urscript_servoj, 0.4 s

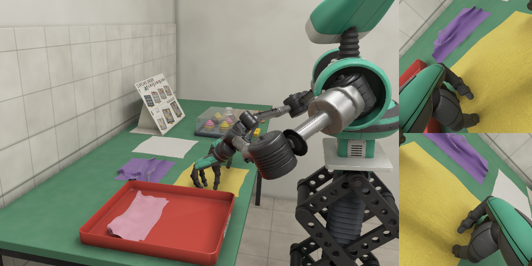R joints 41 44 -65 115 18 -70 63, 459 -98 15, 2 2 -100, 100 9 2, 29, tips 15 12 124, 20 46 124, 4 66 125, -12 52 121, -28 90 109. L joints 61 48 -86 114 24 -63 72, 465 97 15, 2 -2 -100, -99 14 -2, 33, tips 15 -9 124, 21 -48 124, 4 -66 125, -13 -52 121, -28 -49 110. Torso joints 278. Base. Camera 165 1239 585, 26 -92 -30, -96 -28 2
servoj([0.7243, 0.7728, -1.1348, 2.0138, 0.3118, -1.2298, 1.0989]) # right
rq_move(178) # right
set_thumb([0.015, 0.012, 0.124]) # right
set_index([0.020, 0.046, 0.124]) # right
set_middle([0.004, 0.066, 0.125]) # right
set_ring([-0.012, 0.052, 0.121]) # right
set_little([-0.028, 0.090, 0.109]) # right
servoj([1.0677, 0.8349, -1.5018, 1.9908, 0.4197, -1.1058, 1.2634]) # left
rq_move(167) # left
set_thumb([0.015, -0.009, 0.124]) # left
set_index([0.021, -0.048, 0.124]) # left
set_middle([0.004, -0.066, 0.125]) # left
set_ring([-0.013, -0.052, 0.121]) # left
set_little([-0.028, -0.049, 0.110]) # left
set_torso([0.278])
set_base([0.000, 0.000, 0.0000])

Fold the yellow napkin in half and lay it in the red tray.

servoj([0.7204, 0.7747, -1.1371, 2.0136, 0.3005, -1.2243, 1.1035]) # right
rq_move(255) # right
set_thumb([0.019, 0.057, 0.111]) # right
set_index([0.018, 0.027, 0.114]) # right
set_middle([0.005, 0.050, 0.121]) # right
set_ring([-0.012, 0.047, 0.121]) # right
set_little([-0.028, 0.086, 0.110]) # right
servoj([1.0640, 0.8369, -1.5037, 1.9932, 0.4100, -1.1036, 1.2680]) # left
rq_move(255) # left
set_thumb([0.019, -0.058, 0.110]) # left
set_index([0.019, -0.028, 0.114]) # left
set_middle([0.004, -0.050, 0.120]) # left
set_ring([-0.013, -0.048, 0.121]) # left
set_little([-0.027, -0.050, 0.110]) # left
set_base([0.000, 0.000, 0.0001])
